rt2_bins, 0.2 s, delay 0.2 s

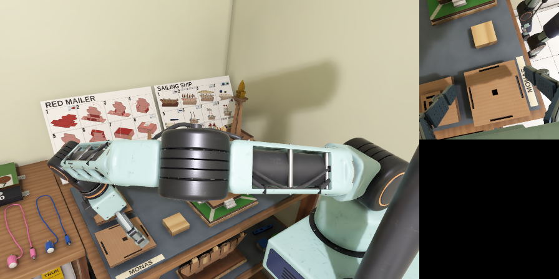R 424 318 72, 0 -44 -90, -100 0 0, 138. Base. Camera -141 525 674, 69 -55 -48, -59 -81 8

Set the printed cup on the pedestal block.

0 127 134 124 128 128 128 0 128 128 128
